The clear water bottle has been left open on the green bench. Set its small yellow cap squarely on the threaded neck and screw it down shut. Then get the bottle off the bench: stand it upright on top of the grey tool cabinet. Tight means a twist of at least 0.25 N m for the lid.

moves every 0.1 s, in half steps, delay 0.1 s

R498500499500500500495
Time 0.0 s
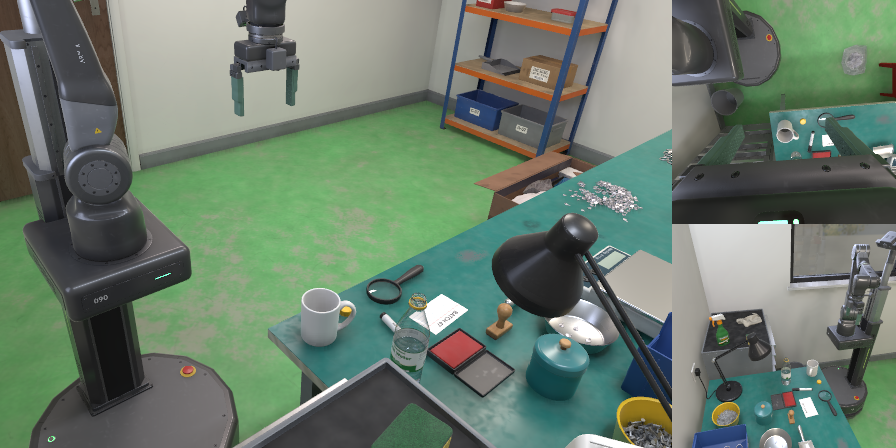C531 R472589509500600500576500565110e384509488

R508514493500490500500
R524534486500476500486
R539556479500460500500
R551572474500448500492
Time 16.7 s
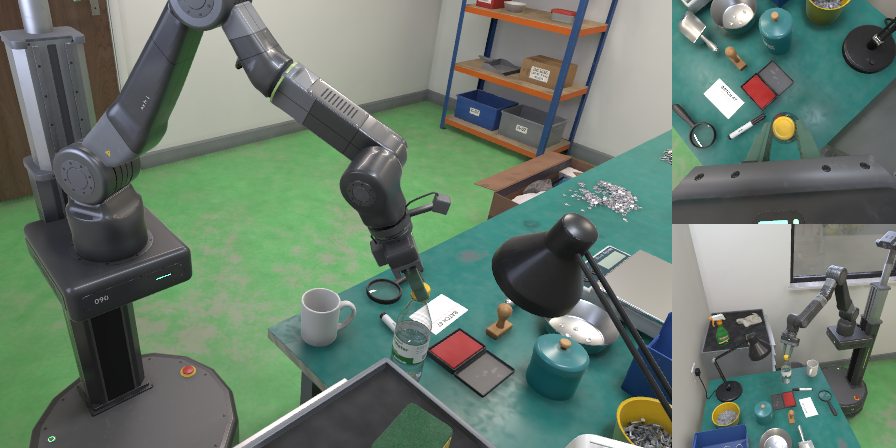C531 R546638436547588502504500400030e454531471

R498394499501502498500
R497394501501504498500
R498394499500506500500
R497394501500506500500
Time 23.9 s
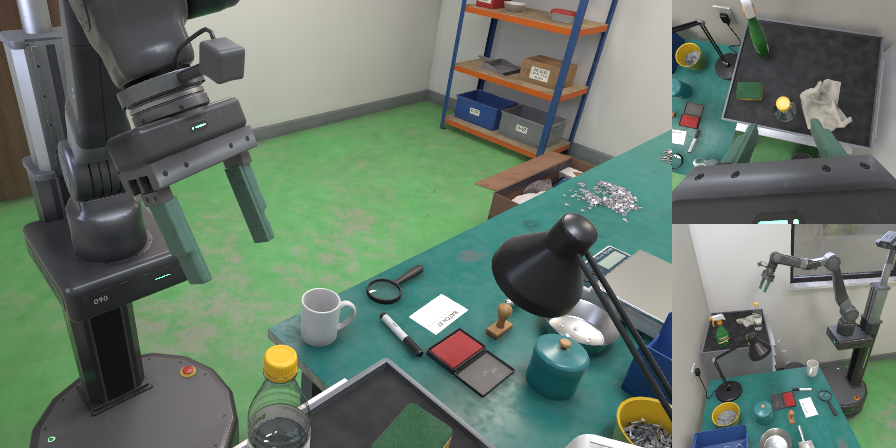C531 R482568351539588474445500417070e420520451

hold
hold
hold
hold
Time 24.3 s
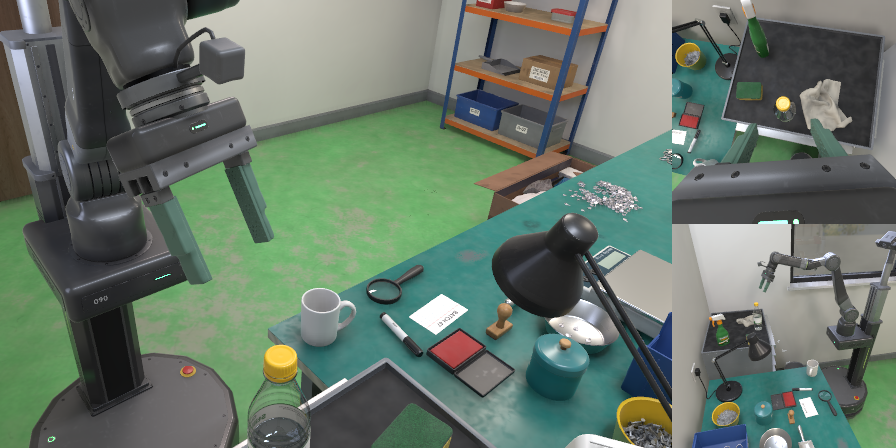C531 R482568351539588474445500417070e420520451

done
